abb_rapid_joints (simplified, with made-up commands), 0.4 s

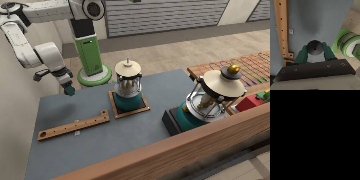R joints 111 88 -101 118 -98 81 88, 552 -290 125, 0 0 -100, -98 -17 0, 51. Torso joints 447. Base. Camera 1107 -257 637, -54 39 -75, 55 83 4
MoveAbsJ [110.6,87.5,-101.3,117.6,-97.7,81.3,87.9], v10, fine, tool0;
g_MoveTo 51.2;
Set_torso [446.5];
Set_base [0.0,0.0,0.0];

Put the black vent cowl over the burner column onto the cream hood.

MoveAbsJ [99.0,92.0,-92.0,124.2,-89.5,87.4,105.1], v300, fine, tool0;
g_MoveTo 46.4;
Set_torso [447.4];
Set_base [0.0,-0.1,0.0];
